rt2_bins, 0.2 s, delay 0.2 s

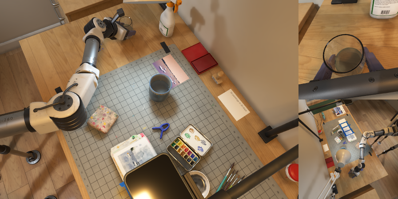R 950 262 29, 73 28 -63, 35 -94 0, 63. Camera 665 -366 798, 24 32 -92, 87 -49 5

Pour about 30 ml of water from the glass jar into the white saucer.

0 127 126 134 128 128 126 131
